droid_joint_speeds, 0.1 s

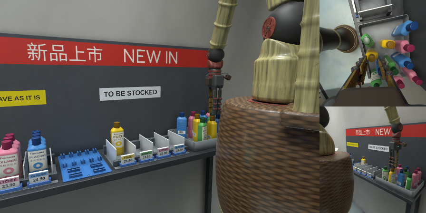R joints 46 14 41 96 0 30 -103, 380 -367 179, 0 0 -100, 83 -55 0, 38. Torso joints 417. Base. Camera -35 662 368, 58 -80 -16, -81 -59 0

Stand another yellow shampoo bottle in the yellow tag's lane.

[-0.01, -0.01, 0.01, 0.01, 0.00, -0.02, 0.01, 0.71, 0.000, 0.000, 0.000, 0.00]
